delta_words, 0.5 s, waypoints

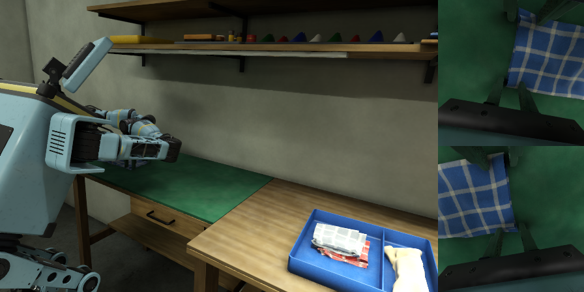R -422 496 1336, -2 100 4, 91 4 -40, 34. L -365 495 1441, -5 100 0, -87 -5 49, 31. Base. Camera 513, 1 27 96, 100 -5 0

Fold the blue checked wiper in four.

R down 6 L down 8 B500500500
